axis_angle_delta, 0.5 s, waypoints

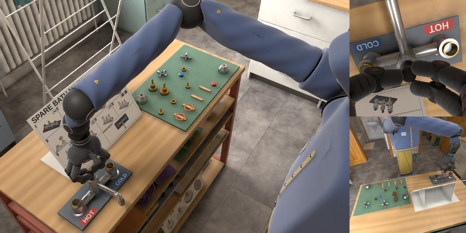R 770 225 133, 1 3 -100, 38 93 3, 9, tips 0 -17 158, 15 14 160, -15 14 160. Base. Camera 175 694 1192, 33 -58 -74, -88 -48 -1

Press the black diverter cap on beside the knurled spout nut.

position: 0.0 0.0 0.0; rotation: -0.51 0.86 -0.01 0.2; gripper: 1.2; thumb: 0.0 -0.2 0.0; index: 0.0 0.2 0.0; middle: 0.0 0.2 0.0
base: 0.0 0.0 0.0
